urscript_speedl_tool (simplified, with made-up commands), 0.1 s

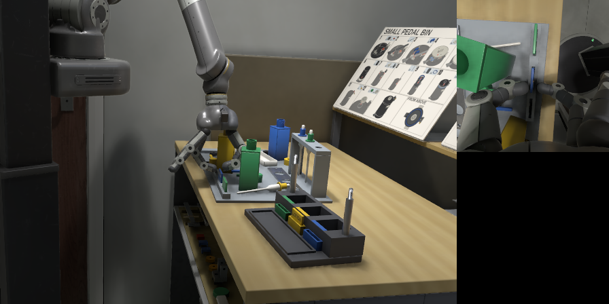R -1 366 1270, 11 96 -26, -98 6 -18, 15, tips 0 -20 158, 30 125 157, 0 18 161, -30 124 157. Base. Camera 1234, 2 24 97, 100 -6 0

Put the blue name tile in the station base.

speedl(in_tool([0.000, 0.000, 0.000, 0.00, 0.00, 0.00]), a=5)
rq_move(245)
set_thumb([0.000, 0.026, -0.001])
set_index([0.000, 0.000, 0.000])
set_middle([0.000, -0.025, -0.005])
set_ring([0.000, 0.000, 0.000])
set_base([0.000, 0.000, 0.00])
